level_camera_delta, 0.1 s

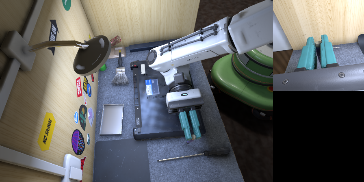R 99 472 150, 11 10 -99, -99 0 -11, 14. Camera 1353, -9 84 53, 99 11 0

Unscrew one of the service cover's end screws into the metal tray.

R499504512504500500499
